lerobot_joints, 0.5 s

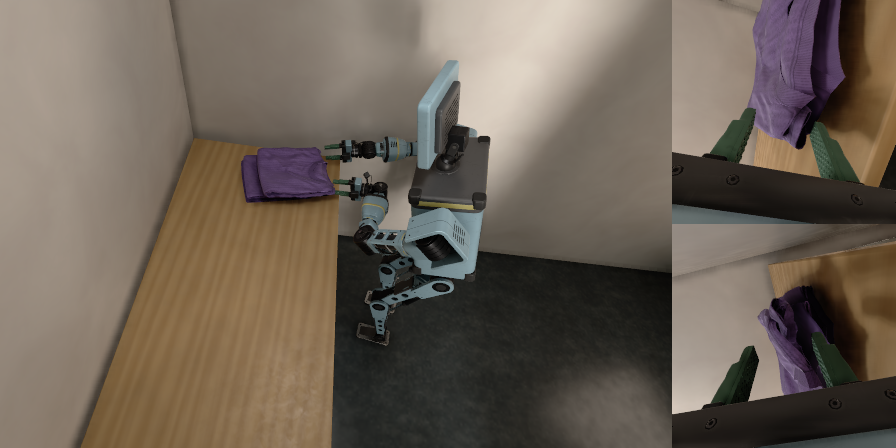R joints 20 49 -18 101 27 -6 -70, 556 -349 89, 93 31 -21, -21 -6 -98, 59. L joints 58 -14 -92 76 -38 -95 2, 451 -148 87, 97 7 -23, -23 -1 -97, 60. Torso joints 458. Base. Camera 313 1082 1436, 5 -60 -80, -95 -28 16
{"right_j1.pos": 19.7, "right_j2.pos": 49.1, "right_j3.pos": -18.5, "right_j4.pos": 100.7, "right_j5.pos": 26.7, "right_j6.pos": -5.9, "right_j7.pos": -69.7, "right_grip.pos": 53, "left_j1.pos": 58.3, "left_j2.pos": -13.6, "left_j3.pos": -92.4, "left_j4.pos": 76.3, "left_j5.pos": -37.6, "left_j6.pos": -95.3, "left_j7.pos": 2.4, "left_grip.pos": 55, "t1.pos": 458.2, "forward.pos": 0.0, "left.pos": 0.0, "turn_left.pos": 0.0}

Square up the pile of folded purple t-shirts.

{"right_j1.pos": 23.5, "right_j2.pos": 48.1, "right_j3.pos": -22.2, "right_j4.pos": 96.4, "right_j5.pos": 26.7, "right_j6.pos": -4.5, "right_j7.pos": -69.9, "right_grip.pos": 54, "left_j1.pos": 59.8, "left_j2.pos": -12.4, "left_j3.pos": -92.6, "left_j4.pos": 74.2, "left_j5.pos": -36.4, "left_j6.pos": -88.0, "left_j7.pos": 3.3, "left_grip.pos": 55, "t1.pos": 457.9, "forward.pos": 0.1, "left.pos": 0.0, "turn_left.pos": 0.0}
